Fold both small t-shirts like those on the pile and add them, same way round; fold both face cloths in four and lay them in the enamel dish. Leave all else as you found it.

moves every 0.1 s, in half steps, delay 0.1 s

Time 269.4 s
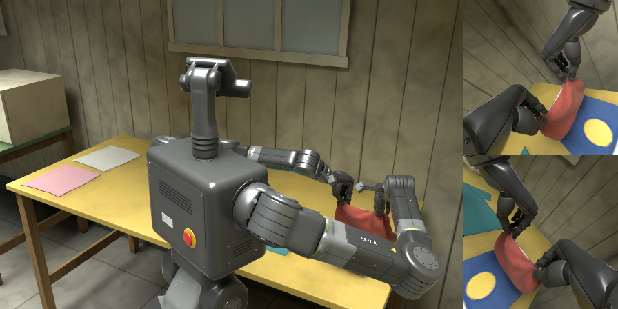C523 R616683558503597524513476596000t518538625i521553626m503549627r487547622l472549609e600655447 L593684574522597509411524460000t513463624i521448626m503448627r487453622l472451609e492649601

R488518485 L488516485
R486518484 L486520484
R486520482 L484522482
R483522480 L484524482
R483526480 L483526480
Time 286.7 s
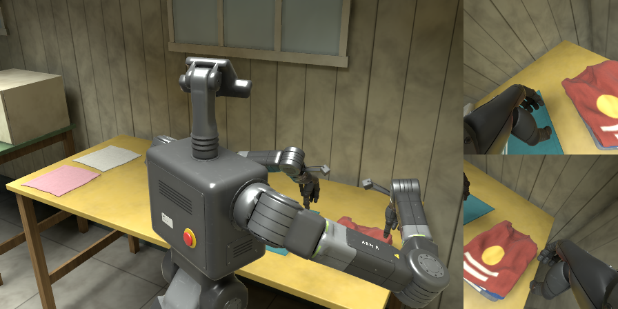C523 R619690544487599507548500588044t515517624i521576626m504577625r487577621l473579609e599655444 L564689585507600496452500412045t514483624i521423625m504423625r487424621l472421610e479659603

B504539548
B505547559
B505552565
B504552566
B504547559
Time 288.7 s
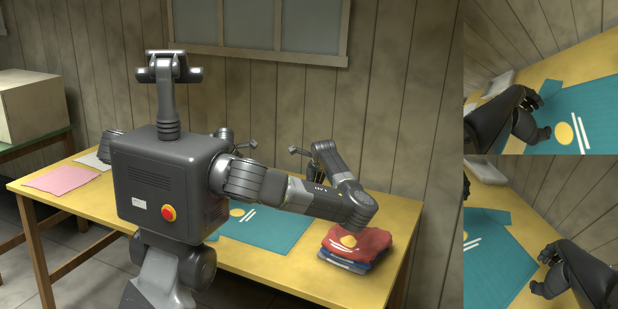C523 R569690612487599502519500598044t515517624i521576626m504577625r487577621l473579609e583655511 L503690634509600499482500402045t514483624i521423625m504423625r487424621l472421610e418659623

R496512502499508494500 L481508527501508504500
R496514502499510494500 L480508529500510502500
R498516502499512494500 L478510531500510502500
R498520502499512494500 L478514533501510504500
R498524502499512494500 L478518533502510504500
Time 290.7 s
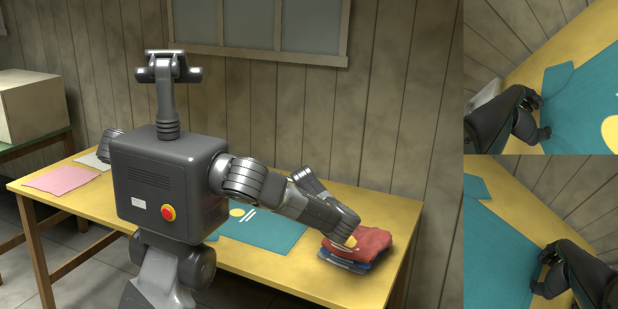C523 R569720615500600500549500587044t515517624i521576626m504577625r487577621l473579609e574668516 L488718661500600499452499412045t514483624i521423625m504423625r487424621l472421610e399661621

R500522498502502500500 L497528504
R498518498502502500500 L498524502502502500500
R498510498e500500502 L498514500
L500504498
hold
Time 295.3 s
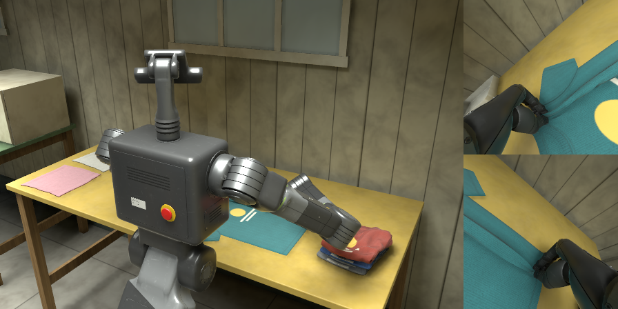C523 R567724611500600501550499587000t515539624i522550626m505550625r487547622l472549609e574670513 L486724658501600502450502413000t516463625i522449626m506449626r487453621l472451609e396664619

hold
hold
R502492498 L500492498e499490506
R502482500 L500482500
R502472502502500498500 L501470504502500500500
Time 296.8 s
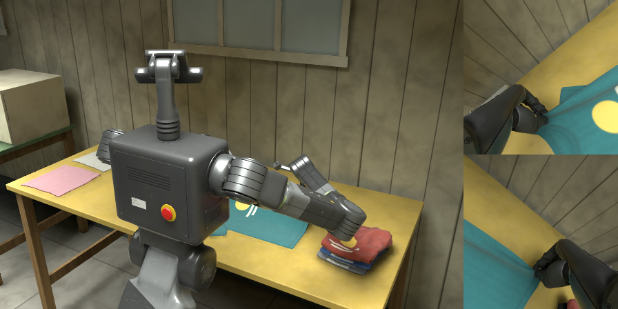C523 R569702615505600508550491586000t514540624i522550626m503550625r487547622l472549609e578663515 L488702662504600507451508414000t516463625i522449626m506449626r487453621l472451609e395656623

R505462507 L505462507504500498500
R505462509504500498500 L505464507504500498500
R503466508504500498500 L505468507506500497500
R503472506504500498500 L503474506
R502478504504500498500 L502478504504500498500
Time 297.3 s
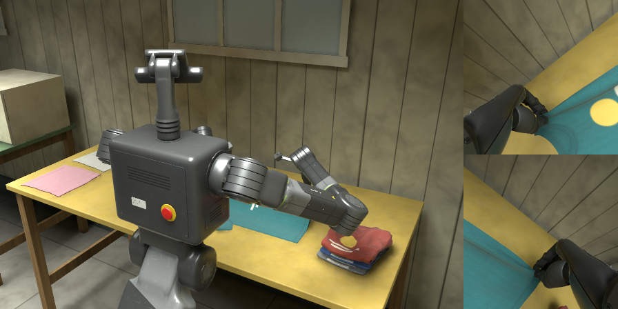C523 R571694618507599511550487586000t514540624i522550626m503550625r487547622l472549609e579660516 L489694665506599511451513414000t516463625i522448626m506449626r487453621l472451609e396654624

R502486502 L500484502
hold
hold
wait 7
R498486502502500500500 L500486502e499490504
R499474504 L501474504502500498500e499484506
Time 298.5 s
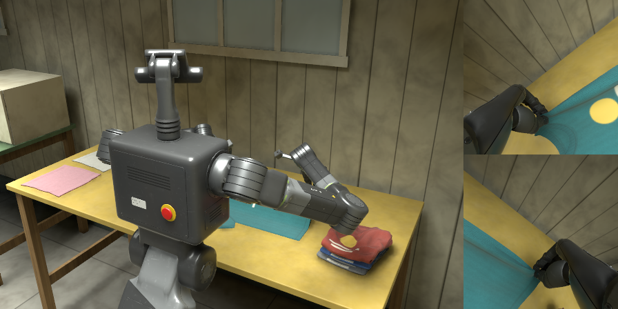C523 R571692618507599512549486586000t514540624i522550626m503550625r487547622l472549609e579660517 L490692665507599512451514414000t516463625i522448626m506449626r487453621l472451609e396652624

R499464508504500499500 L499466506504500498500
R501462508504500498500t507542475 L499464508
R501460510 L499458510504500498500
R500456512504500498500 L502456512504500498500
R500454514504500498500 L502454514504500498500
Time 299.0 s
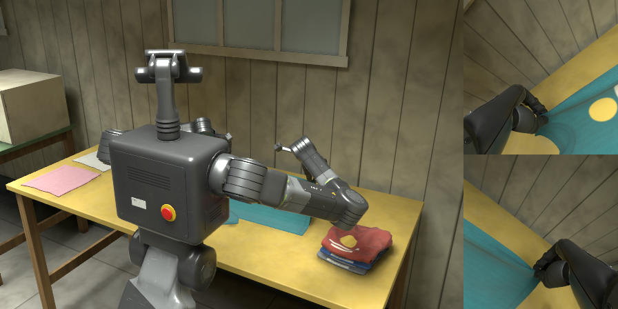C523 R571683621508599514549483585000t514540624i522550626m503550625r487547622l472549609e579657520 L490683668509599514451517414000t516462625i522448626m506449626r487453621l472451609e396649625

R500452516504500498500 L502452516504500498500
R503450520506500497500 L501450520506500497500
R503450520506500497500 L503448522506500497500
R503448522506500497500e501474524 L503448524506500497500
R503448524505500495500 L503448524506500497500
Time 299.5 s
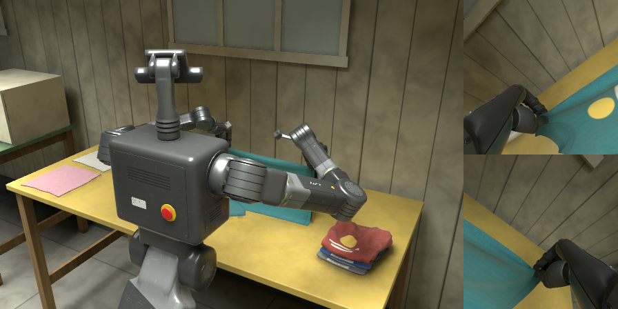C523 R572671627510598518549479585000t514540624i522550626m503550626r487547622l472549609e579652526 L491671673511598518451521415000t516462625i522448626m506449626r487453621l472451609e397644627

R505448526505500495500 L503450526506500497500
R506450528506500497500 L506448528506500497500e509476507
R506450530506500497500 L504450530506500497500e511474507
R504452532506500497500 L504452530506500497500
R504454532506500497500 L506456531505500495500
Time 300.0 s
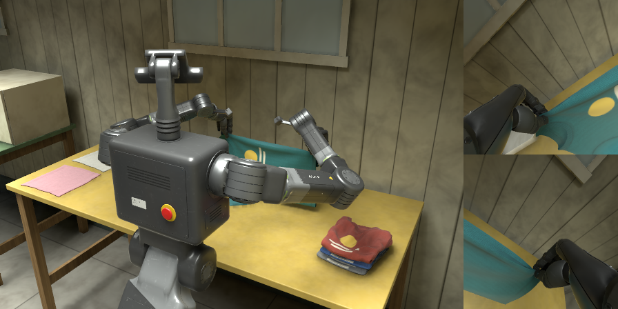C523 R574659634513596523548474584000t514540624i522550626m503550626r487547622l472549609e578646533 L492659681513596523452526416000t516462625i522448626m506449626r487453621l472451609e400639629

R506458533508500497500 L506458533505500495500
R508460533507500495500m503486493 L507458535508500497500
R509460535505500495500 L509460535508500497500
R507464535506500497500 L509462535506500497500
R509466535506500497500t507542475 L509466535506500497500
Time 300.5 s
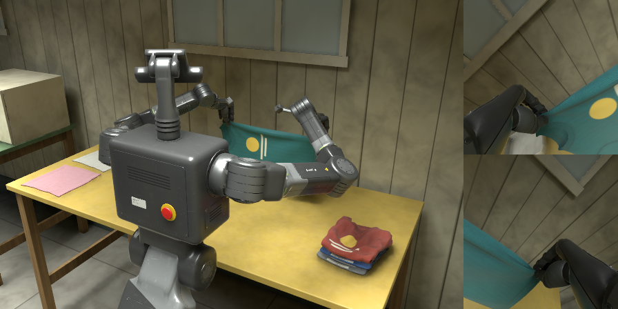C523 R575649644516595527547468582000t514540624i522550626m502550626r487547622l472549609e574641540 L494649691516595528453532418000t516462625i522448626m506449626r487453621l472451609e405635630

R508470533506500497500 L508470533
R508470531506500497500 L508472531504500498500
R508474529 L506474530504500498500
R508476527504500498500 L508476527506500497500
R507480525504500498500 L507480525
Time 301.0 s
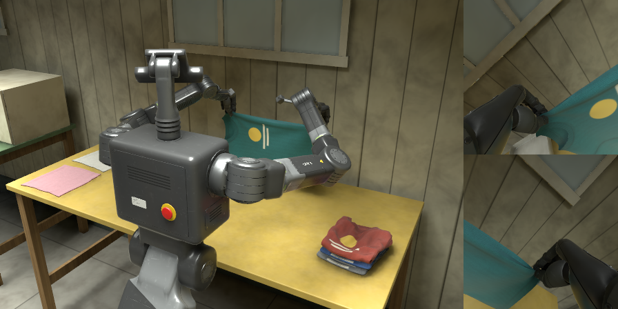C523 R578642653517594531547465581000t514541624i522550625m502550626r487547622l472549609e570636547 L496642700518594530453535419000t516462625i522448626m506449626r487453621l472451609e410632631

R505482522504500498500 L505484522504498498500
R503490510 L502488512
R500494502
hold
hold
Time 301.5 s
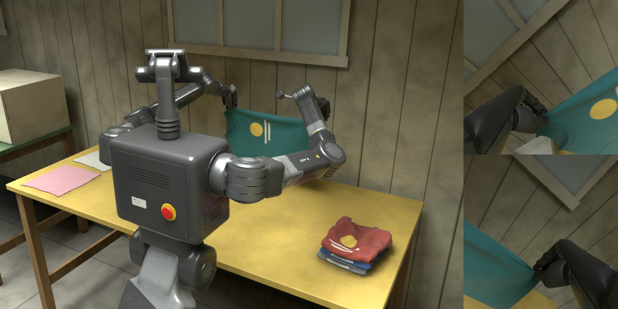C523 R579640657519593532546463581000t514541624i522550625m502550626r487547622l472549609e568634549 L497640704519593532454537419000t516462625i522448626m506449626r487453621l472451609e412631631

hold
hold
hold
hold
hold
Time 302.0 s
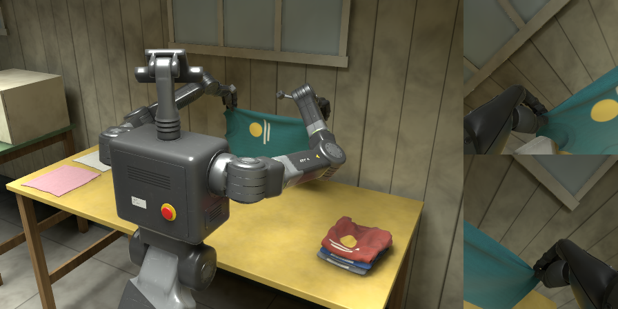C523 R579640657519593532546463581000t514541624i522550625m502550626r487547622l472549609e568634549 L497640704519593532454537419000t516462625i522448626m506449626r487453621l472451609e412631631

hold
hold
hold
hold
hold
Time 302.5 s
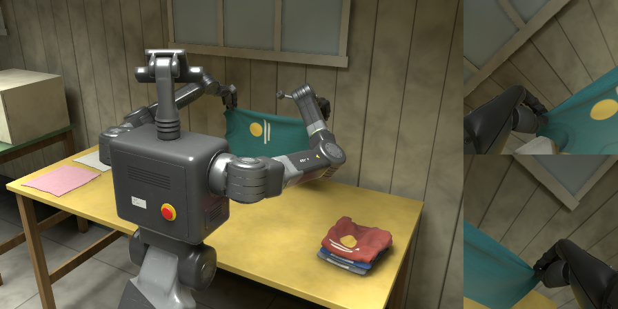C523 R579640657519593532546463581000t514541624i522550625m502550626r487547622l472549609e568634549 L497640704519593532454537419000t516462625i522448626m506449626r487453621l472451609e412631631

hold
hold
hold
hold
hold
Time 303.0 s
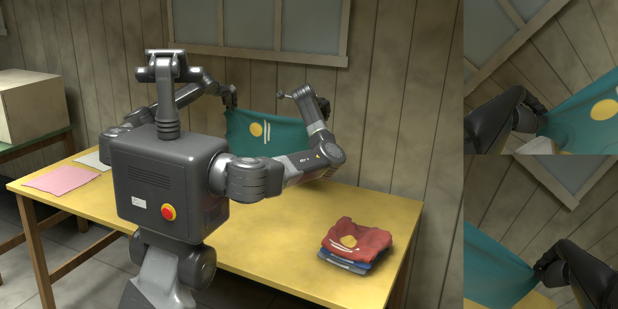C523 R579640657519593532546463581000t514541624i522550625m502550626r487547622l472549609e568634549 L497640704519593532454537419000t516462625i522448626m506449626r487453621l472451609e412631631

hold
hold
hold
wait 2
R499506496 L499506496
R499514496 L499514496
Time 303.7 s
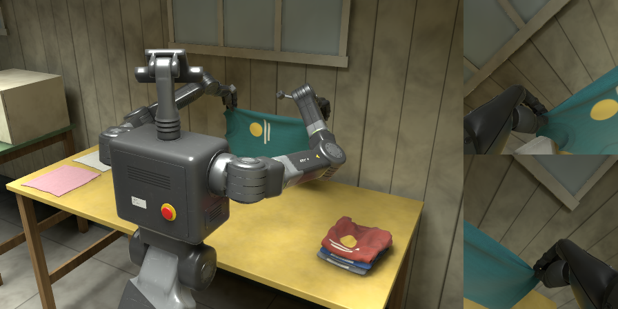C523 R579640657519593532546463581000t514541624i522550625m502550626r487547622l472549609e568635549 L497640704519593532454537419000t516462625i522448626m506449626r487453621l472451609e412631631

R499520494 L499518496
R499518494 L499518494
R497518492 L497518492
R497514490 L495514491
R492514485 L492512485e486504500
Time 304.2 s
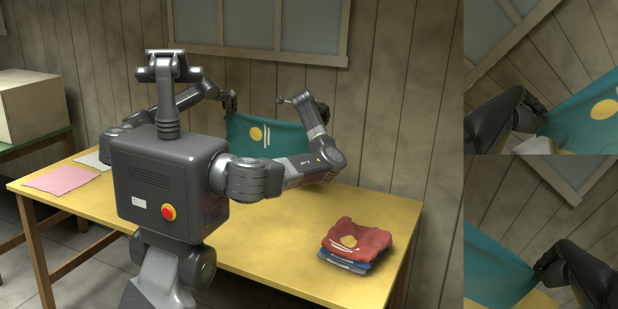C523 R578645656519593532546463581000t514541624i522550625m502550626r487547622l472549609e569638548 L497646703519593532454537419000t516462625i522448626m506449626r487453621l472451609e410634631

R490514481e510510487 L489512479
R489514475502500500500 L487512475
R486510472 L486512472502502500500
R484510470 L484510470
R484512468 L484510468
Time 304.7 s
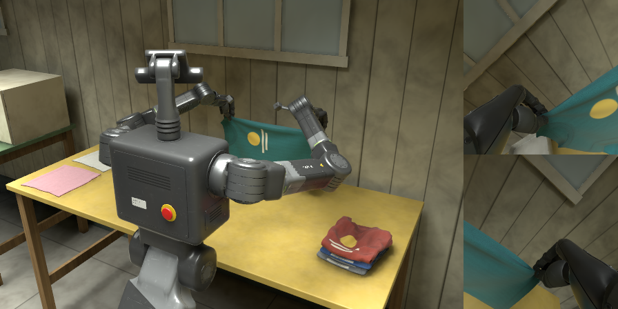C523 R575649651519592533546462580000t514541624i522550625m502550626r487547622l472549609e572642543 L494649697519592533454538420000t516462625i522448626m506449626r487453621l472451609e404636630

R484514468 L482512468
R484514468502500500500 L484514470502500498500
R484516470 L484516470
R484518470 L484518470
R484520470 L484520470
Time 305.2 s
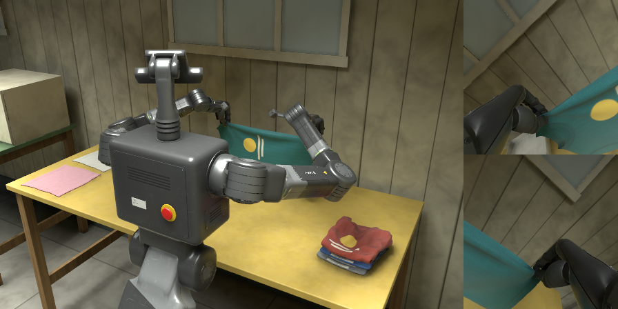C523 R571653643519592534546461580000t514541624i522550625m502550626r487547622l472549609e575647537 L490654690520592534454540420000t516462625i522448626m506449626r487453621l472451609e396640628

R486522470500500498500 L484522472
R484524470 L484524470
R482526470 L484524470
R484528468 L482526470e472508489
R484530468 L482528468502500500500e472506489
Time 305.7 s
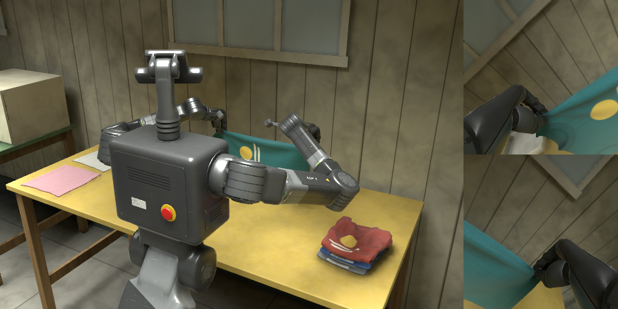C523 R567660636520592534545460580000t514541624i522550625m502550626r487547622l472549609e576652531 L485660683520592534454539420000t516462625i522448626m506449626r487453621l472451609e390643625

R484530468 L482530468
R484530468e507516475 L484532468
R482530468502500500500e505514475 L484530468
R484530468 L484530468
R484532468 L484530468
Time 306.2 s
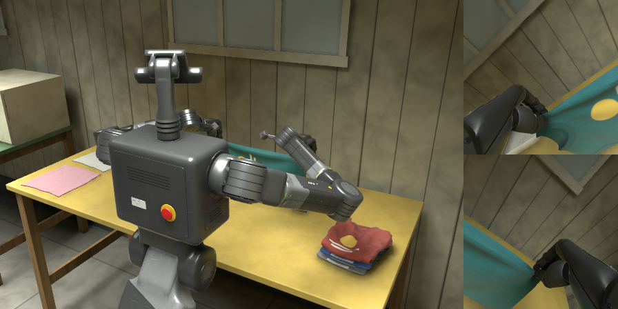C523 R562668628520591535545459579000t514541624i522550625m502550626r487547622l472549609e577657525 L481669675520592535454540421000t516462625i522448626m506449626r487453621l472451609e383646622

R484534468 L482532468
R484532468 L482530468
R482532468 L484530470
R484530470 L484532470
R484530470 L484532470
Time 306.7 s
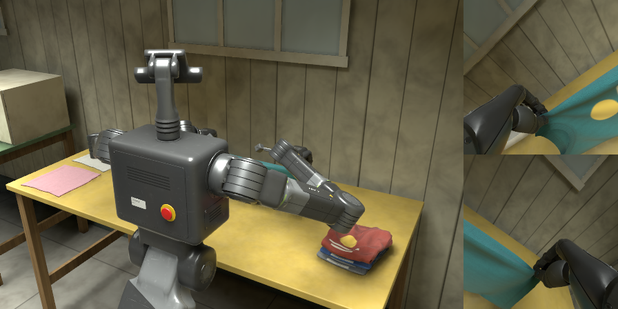C523 R558677621520591535545459579000t514541624i522550625m502550626r487547622l472549609e577662518 L477677668520592535454540421000t516462625i522448626m506449626r487453621l472451609e377649618

R484530470 L484528470
R484530470 L484528470
R484530470 L484530470
R486530470 L484530470
R484530472e499510478 L484530470
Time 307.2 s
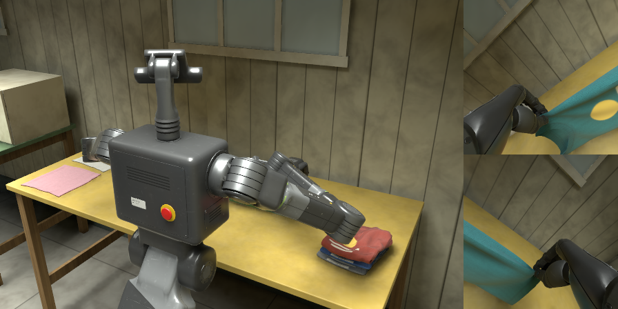C523 R554685614520591535545459579000t514541624i522550625m502550626r487547622l472549609e577667512 L473685660520592535454540421000t516462625i522448626m506449626r487453621l472451609e372652615

R484530472e499510480 L484530470
R484532470e497512478 L484530472
R486532470 L484532472
R484532470 L484530472
R484532472 L484532472
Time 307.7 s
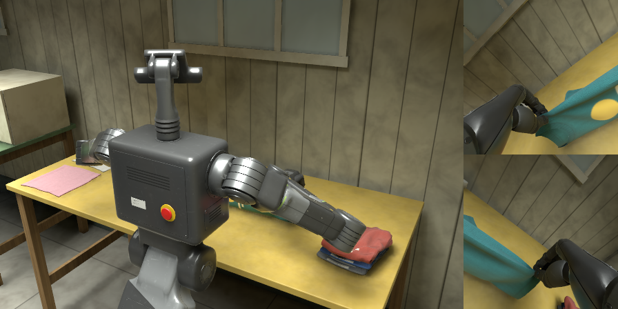C523 R550694607520591535545459579000t514541624i522550625m502550626r487547622l472549609e576670506 L468694653520592535454540421000t516462625i522448626m506449626r487453621l472451609e368654611

R484532472 L484532472
R487530474 L486530472
R487530474 L486530472e489502489
R486532472 L485530474
R487530474 L485528474
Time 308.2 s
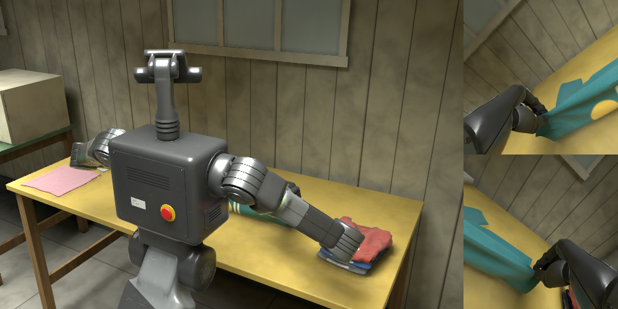C523 R546702600520591535545459579000t514541624i522550625m502550626r487547622l472549609e574673500 L464702646520592535454540421000t516462625i522448626m506449626r487453621l472451609e365655608

R487528474 L487528474
R485526474 L487528474
R485528474e496508484 L487528474
R487526475 L487526475
R489526475 L487526475
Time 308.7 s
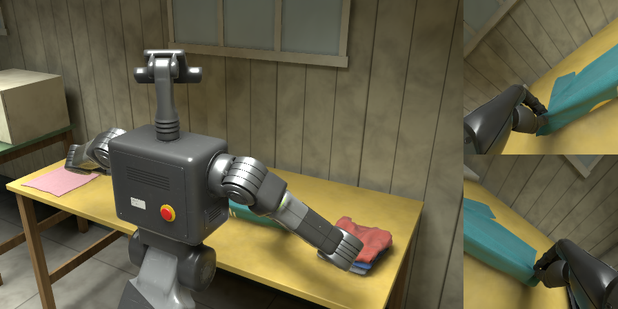C523 R542710593520591535545459579000t514541624i522550625m502550626r487547622l472549609e572676496 L461710640520592535454540421000t516462625i522448626m506449626r487453621l472451609e362657604

R489524477 L487524475
R487524475 L487522477
R487522475498500500500 L487522477
R487522477496500502500 L487522477498500500500
R489522479 L489522477498500502500
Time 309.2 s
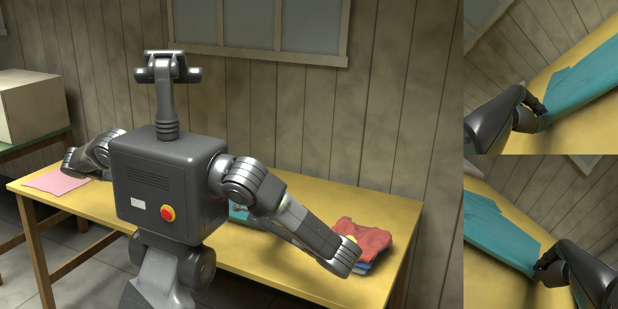C523 R539716587520592534545460580000t514541624i522550625m502550626r487547622l472549609e570678491 L457716634520592534454540421000t516462625i522448626m506449626r487453621l472451609e360659601

R489522477 L489522477496500502500
R489520477498500500500 L489520479
R490518481496500502500 L490518481
R495512489 L492510487498500502500
hold
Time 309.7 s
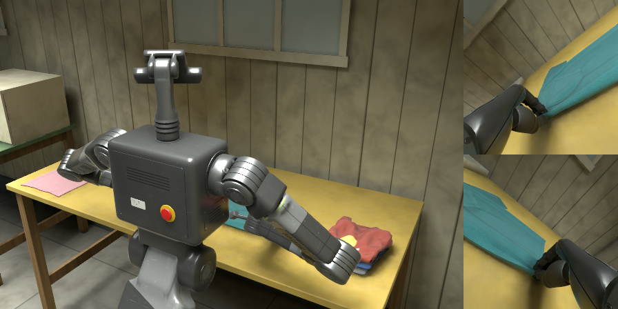C523 R536721582519593532546463581000t514541624i522550626m502550626r487547622l472549609e569680488 L454721629519593532454538420000t516462625i522448626m506449626r487453621l472451609e359660599

hold
hold
hold
L502500502
R502500502 L502500504
hold
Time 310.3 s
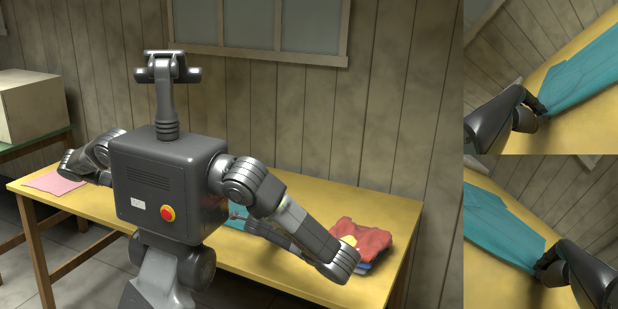C523 R536721582519593532546463581000t514541624i522550626m502550626r487547622l472549609e569680488 L454721629518593532453537420000t516462625i522448626m506449626r487453621l472451609e359660599

hold
hold
Rt506537479i496479489m503490493r500503501l500502500 Lt504461479i497523489m499511494r500497501l499498501
R500498498t503515493i499497497m502504498r500508500l498512502 L500498498t502482491i499505497m498497498r500491501l497489502
R499498496t501487500i500518501m500518500r499527502l499524501 L499498496t500510499i500484500m498485500r499476501l499478501
R499498496t501476500i499522500m500522500r499526500l501524500 L499496496t499521500i499478500m498480500r499474500l501477500
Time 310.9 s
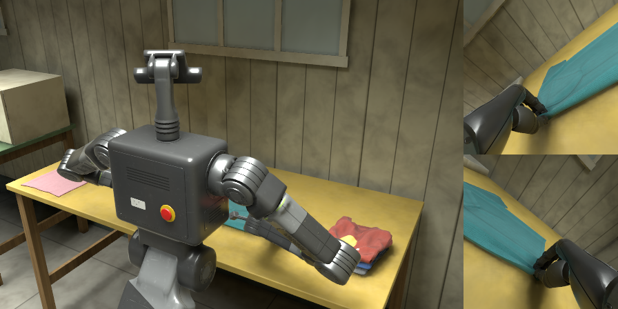C523 R536721582518593532546463581000t514542623i522556626m504557626r487557622l470561611e569680488 L454721629518593532453537420002t516461623i522444626m505444625r487443622l470440611e359660599

R500498498t501471501i498521499m500518499r501518499 L500496498t499526500i499479499m499483499r501481499
R500496498t500484501i499513499m500511499r501508498l502508499e504496503 L500494498t499516500i499487499m500487499r501491499l501491499
R500494498t500495500i499505499 L500494498t500504500i500495499m500493500l501495499
R500492498t500501500i500501500l500502499 L500494498
R500492498498500500500 L500492498498500500500
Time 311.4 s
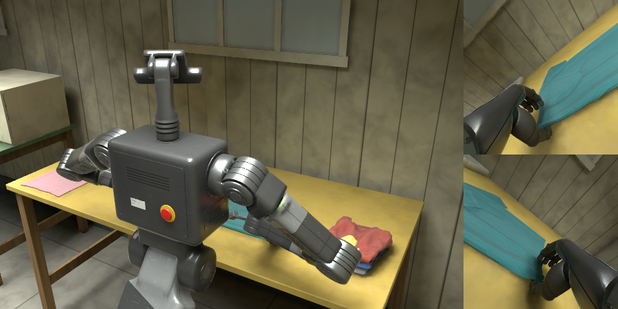C523 R535720581518593532546463581045t515517624i521576625m504576625r487577621l473578610e570679488 L454720628518593532453537420045t515484624i521423625m504424625r488423622l472422609e358659599

R500490498496500502500 L500490498496500501500
R500488498496500502500 L500486498496500502500e501486510
R502484500496500502500 L502486500496500502500
R504482503494500503500 L504482503496500502500i500501500
R505480507494500503500 L505480505494500503500
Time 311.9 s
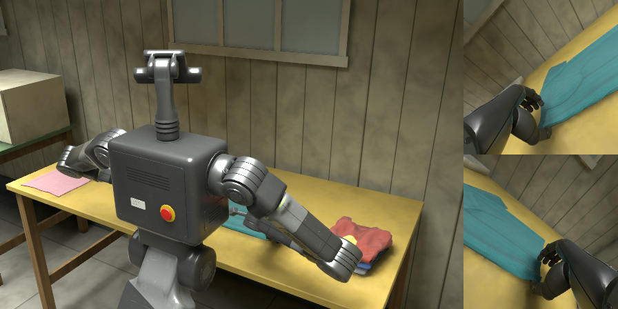C523 R535716581517594529547467582044t515517624i521576625m504577625r487577621l472578609e571678489 L454717628517594529453534418045t515483624i521423625m504423625r488423622l472421609e358657601

R505476509494500503500 L509474507493500505500
R508472513492500503500 L511472511493500505500
R510468515493500505500 L516468514493500505500
R510468517493500505500 L516468514493500505500
R507478511 L511478509
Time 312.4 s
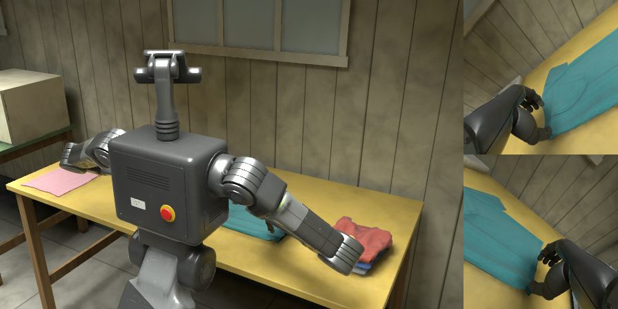C523 R537710584514596523548473584044t515517624i521576625m504577625r487577621l472578609e573676494 L456710630513596523452527416044t515483624i521424625m504423625r488423622l472421609e360654604

hold
hold
L500498498
hold
R504498503498500502500 L507498505
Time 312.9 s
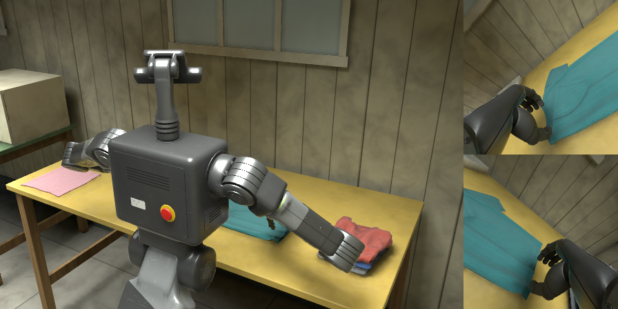C523 R537709585513597523548474584044t515517624i521576625m504577625r487577621l472578609e573675495 L457709631513597522452526416044t515483624i521424625m504423625r488423622l472421609e361654605

R509496511 L520498518498500500500
R517492520496500502500 L532498528496500502500
R517494526494500503500e509488521 L541498533494500503500
R522494527494500503500e509486523 L543498537494500503500
R524492529494500503500e509486521 L546498543496500502500
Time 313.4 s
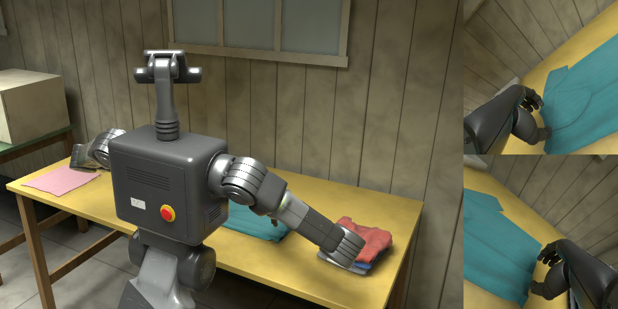C523 R541708589511598519548478585044t515517624i521576625m504577625r487577621l472578609e574673499 L464709637511598519451522415044t515483624i521424625m504423625r488423622l472421609e368658609

R526492531494500503500 L550498544496500502500
R526492533495500505500 L554498545494500503500
R527494535495500505500 L557498549494500503500
R529494539493500505500 L557498551495500505500e562504530
R529496539492500503500 L555498551495500505500
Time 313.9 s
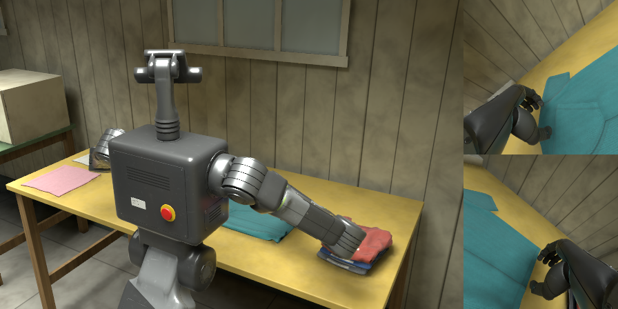C523 R547706598508599513549485586044t515517624i521576625m504577625r487577621l472578609e576671505 L478709649508599514451516415044t515483624i521424625m504423625r488423622l472421609e382661615

R531496538494500503500 L555496553492500503500
R529498537495500505500 L555496551492500503500
R531498536493500505500 L555496551494500503500
R531498536493500505500 L551498548494500503500
R529500535494500503500e502486528 L548502546494500503500
